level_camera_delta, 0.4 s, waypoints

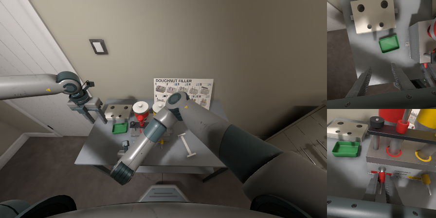R -150 650 277, 1 70 71, 100 0 -2, 21. L -363 511 353, 0 100 0, 100 0 -1, 61. Base. Head 0 49. Camera 703, 0 75 66, 100 0 0

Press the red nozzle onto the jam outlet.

R500501516500500500479 L500500500 B500499500 E499500
